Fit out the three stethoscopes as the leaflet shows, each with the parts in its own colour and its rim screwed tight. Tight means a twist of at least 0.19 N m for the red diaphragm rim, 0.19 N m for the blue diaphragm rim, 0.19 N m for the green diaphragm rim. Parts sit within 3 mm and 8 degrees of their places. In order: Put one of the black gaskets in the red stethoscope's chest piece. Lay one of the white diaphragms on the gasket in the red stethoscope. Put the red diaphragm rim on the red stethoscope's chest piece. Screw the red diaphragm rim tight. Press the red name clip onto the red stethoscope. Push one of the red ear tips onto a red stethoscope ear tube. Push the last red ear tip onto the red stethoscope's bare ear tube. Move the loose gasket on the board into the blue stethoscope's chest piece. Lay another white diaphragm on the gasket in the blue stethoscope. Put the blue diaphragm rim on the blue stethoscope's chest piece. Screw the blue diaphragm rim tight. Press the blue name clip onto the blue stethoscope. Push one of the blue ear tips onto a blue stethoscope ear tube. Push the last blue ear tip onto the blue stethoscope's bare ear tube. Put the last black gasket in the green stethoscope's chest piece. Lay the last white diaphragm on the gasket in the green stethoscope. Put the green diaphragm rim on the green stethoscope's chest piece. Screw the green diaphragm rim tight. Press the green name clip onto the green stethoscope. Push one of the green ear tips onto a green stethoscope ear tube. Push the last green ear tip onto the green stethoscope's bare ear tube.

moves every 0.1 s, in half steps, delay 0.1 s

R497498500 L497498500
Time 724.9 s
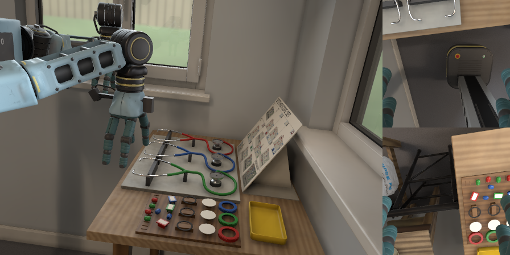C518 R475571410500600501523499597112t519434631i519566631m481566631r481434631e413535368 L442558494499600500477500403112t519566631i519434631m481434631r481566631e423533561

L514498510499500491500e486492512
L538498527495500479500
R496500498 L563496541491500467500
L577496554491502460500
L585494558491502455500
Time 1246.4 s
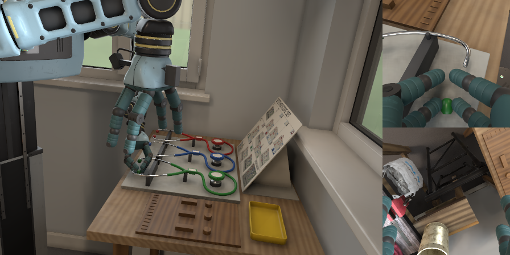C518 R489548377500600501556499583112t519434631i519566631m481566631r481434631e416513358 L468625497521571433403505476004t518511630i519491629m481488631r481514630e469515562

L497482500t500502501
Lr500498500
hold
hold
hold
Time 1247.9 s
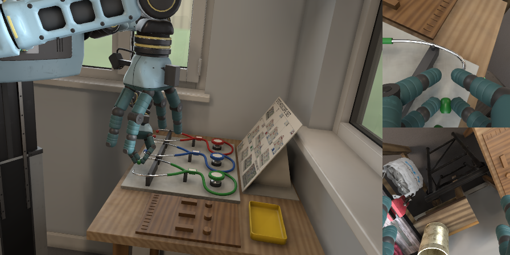C518 R489548376500600501556499583112t519434631i519566631m481566631r481434631e416513358 L468615497510575434406485468009t518513631i519487631m481486631r481513631e467503563

L509488499509482548500
L507490500511480546500
L506494498516474540500
L502496496521470534500
L501498494525466529500
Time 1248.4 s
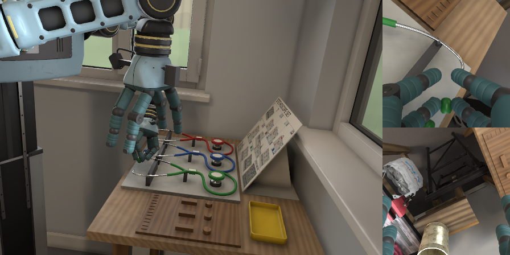C518 R489548376500600501556499583112t519434631i519566631m481566631r481434631e416513358 L470614497496580440420461454009t518513631i519487631m481487631r481513631e470499561

L500500497527462525500m500503500
L498500497527462520500
L499500498528460519500
L498500497527460518500
L496500498529460517500
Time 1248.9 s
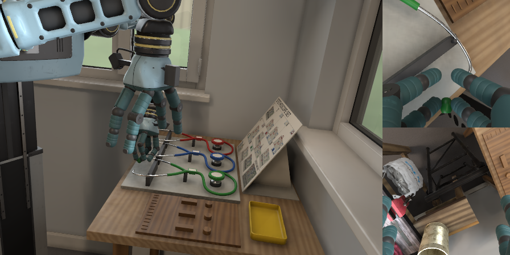C518 R488548376500600501556499583112t519434631i519566631m481566631r481434631e416513358 L471614497496589454441461429009t518513631i519487631m481487632r481513631e470498561

L499500498528460515500m500502499
L498500497528458512500
L497500500528458512500
L497500500527458510500
L498498501527456508500
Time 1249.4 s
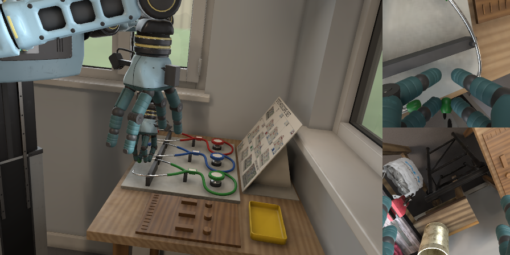C518 R489548376500600501556499583112t519434631i519566631m481566631r481434631e416513358 L471615497497596471468471410009t518513631i519487631m481487631r481513631e469501562

L497498500527456508500
L498498501528456505500
L497498500528456505500
L497498500528456502500
L497496500527456500500m500501499
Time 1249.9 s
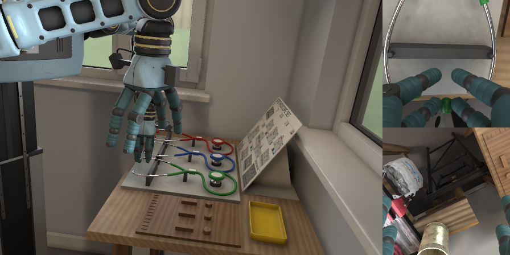C518 R489548376500600501556499583112t519434631i519566631m481566631r481434631e416513358 L471615498499599488497488401009t518513631i519487631m481487631r481513631e471506561

L496498501526456499500
L494498502528456498500
L494500502527456496500r500498499
L494500499527456493500
L494502499527456493500
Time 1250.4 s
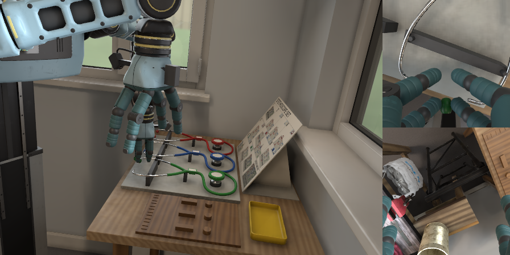C518 R489548376500600501556499583112t519434631i519566631m481566631r481434631e416513358 L471615499500600506527506404009t518513631i519487631m481487631r481513631e472515559

L493500497528456490500
L492500499526456489500
L492500499525456487500r500498500
L492500499527458486500
L490498497527458486500
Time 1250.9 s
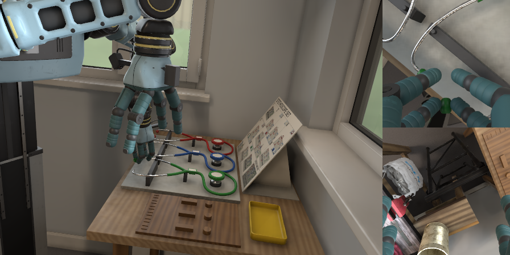C518 R489548376500600501556499583112t519434631i519566631m481566631r481434631e416513358 L470615500502597524555518419009t518513631i519487631m481487631r481513631e474525555

L490498497526458484500
L490498497526458482500e507552461
L490498497525460480500r500499499
L489498495527460479500
L489498495526462477500
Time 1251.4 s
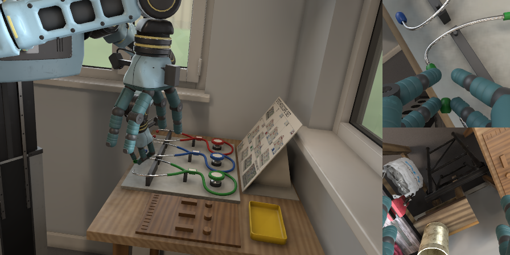C518 R489548376500600501556499583112t519434631i519566631m481566631r481434631e416513358 L469615500504591541578523441009t518513631i519487631m481487631r481513631e475536549

L491500494526462477500m500502500r500499500e505548455
L490500492526462474500e512540450
L489500491525462473500e520530445
L490498492524464471500e523524442
L490500492524466471500e528516439
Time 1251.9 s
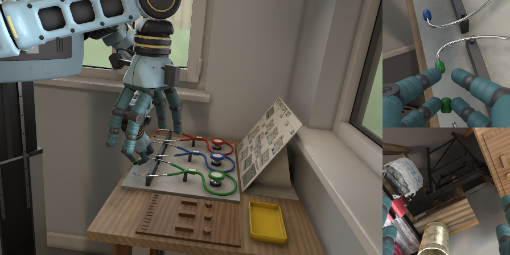C518 R489548376500600501556499583112t519434631i519566631m481566631r481434631e416513358 L467615500505582557593517468009t518513631i519487631m481487631r481513631e476544540

L490500492525466470500e536506433
L490502492524468471500e540498428
L494506492518478477500e534494440
L496510491
L497510492m500501499e517496471
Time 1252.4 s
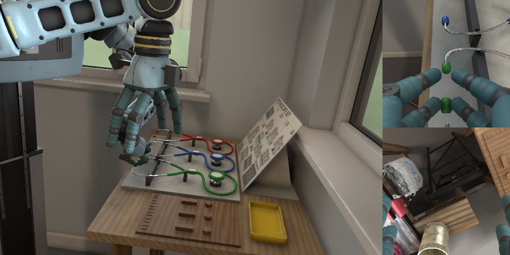C518 R489548376500600501556499583112t519434631i519566631m481566631r481434631e416513358 L466615499507572569599502488009t518513631i519487631m481487631r481513631e482546528

L497510495
L498506497499498498500
hold
hold
Lr500499499
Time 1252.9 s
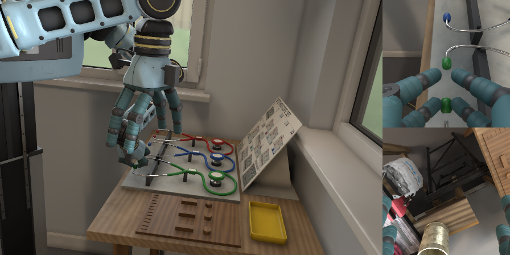C518 R488548376500600501556499583112t519434631i519566631m481566631r481434631e416513358 L466617498507571570600500490009t518513631i519487631m481487631r481513631e484546524

hold
hold
Lm500501500
Lm500500501
L501496502
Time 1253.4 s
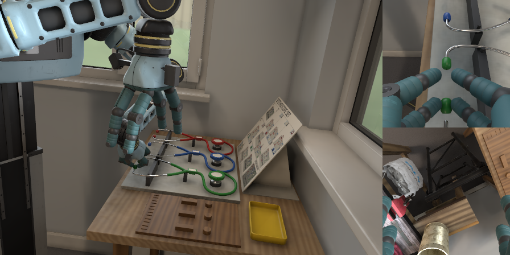C518 R488548376500600501556499583112t519434631i519566631m481566631r481434631e416513358 L466617498507571570600500490009t518513631i519487631m481487631r481513631e484546524

L510492500e512486496
L526490502m500501500e520474493
L546490499m500501499e529462489
L559494500r500500501e531456485
L562498498e532456483
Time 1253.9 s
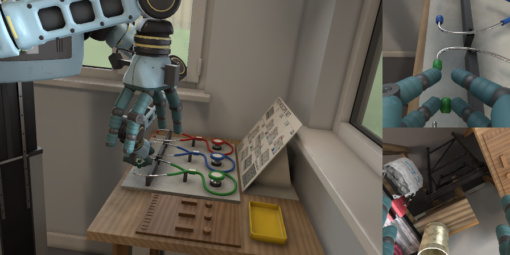C518 R488548376500600501556499583112t519434631i519566631m481566631r481434631e416513358 L471615498507571570600500490009t518513631i519487631m481487631r481513631e486542523

L555500498
L538504498
L522506499
L507508500
hold
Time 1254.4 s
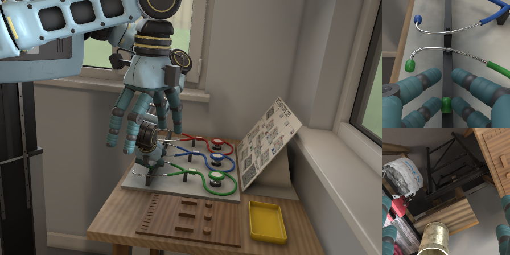C518 R489548376500600501556499583112t519434631i519566631m481566631r481434631e416513358 L480616498506571570600500490009t518513631i519487631m481487631r481514632e490537521

L498504501
Lr500499499
hold
hold
Lt500503500i500497500m500497500r500503499
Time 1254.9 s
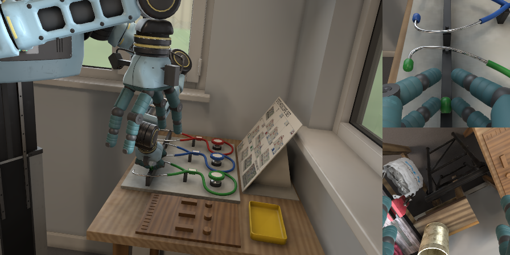C518 R488548376500600501556499583112t519434631i519566631m481566631r481434631e416513358 L480617498507571570600500490009t518513631i519487631m481487631r481513631e490537521

hold
Lm500497500
Lm500499500r500501500
L498500501
L498502501r500500501
L498506501
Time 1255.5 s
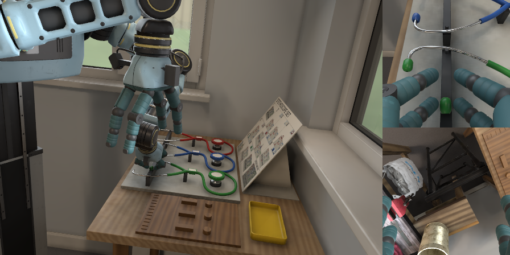C518 R489548376500600501556499583112t519434631i519566631m481566631r481434631e416513358 L480617498507571570600500490015t518516631i519484631m481484631r481516631e490537521

L497506500
L497506500
hold
hold
hold
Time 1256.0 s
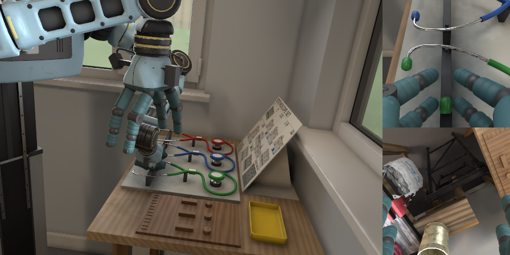C518 R489548376500600501556499583112t519434631i519566631m481566631r481434631e416513358 L480618498507571570600500490015t518516631i519484631m481484631r481516631e490537521

Lt500498500i500502500m500503500r500498500
Lt500497499i500504499m500505499r500495498
Lt500498500i500502500m500502500r500498500
Lt500498499i500503499m500503499r500496499
Lt500496498i500507497m500508497r500492497
Lt500500501i500500501m500501500r500499500
